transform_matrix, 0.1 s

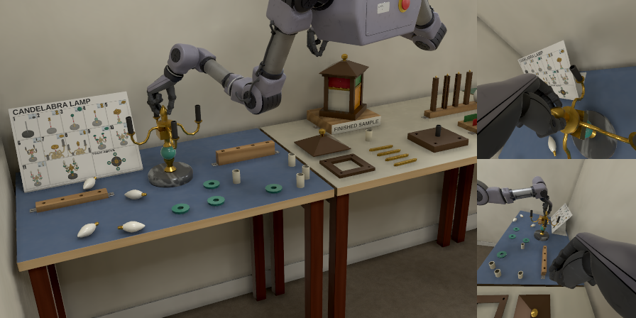R 395 -256 376, -21 25 -94, 66 75 5, 0, tips 15 41 124, 21 51 125, 5 49 125, -12 41 60, -27 39 55. L 591 302 254, 0 1 -100, -90 -43 0, 20, tips 15 -29 124, 22 -64 125, 5 -65 125, -12 -41 58, -27 -38 53. Base. Camera -943 1234 831, 71 -58 -40, -65 -76 -5
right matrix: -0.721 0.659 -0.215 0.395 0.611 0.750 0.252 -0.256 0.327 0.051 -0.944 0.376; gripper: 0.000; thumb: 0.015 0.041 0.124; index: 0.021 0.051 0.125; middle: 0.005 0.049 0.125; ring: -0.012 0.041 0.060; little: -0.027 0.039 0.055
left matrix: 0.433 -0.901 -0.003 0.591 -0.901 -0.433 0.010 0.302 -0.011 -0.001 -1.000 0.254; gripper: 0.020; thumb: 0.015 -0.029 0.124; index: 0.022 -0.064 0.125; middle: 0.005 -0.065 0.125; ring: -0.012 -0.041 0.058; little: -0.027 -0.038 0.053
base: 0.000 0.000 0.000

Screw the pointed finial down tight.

right matrix: -0.721 0.659 -0.214 0.395 0.611 0.750 0.251 -0.256 0.326 0.050 -0.944 0.376; thumb: 0.015 0.044 0.123; index: 0.021 0.049 0.124; middle: 0.005 0.049 0.124; ring: -0.011 0.041 0.060
left matrix: -0.020 -1.000 0.002 0.590 -1.000 0.020 0.000 0.302 0.000 -0.002 -1.000 0.254; gripper: 0.006; thumb: 0.016 -0.045 0.119; index: 0.021 -0.055 0.122; middle: 0.005 -0.057 0.122; ring: -0.011 -0.041 0.057; little: -0.027 -0.039 0.052
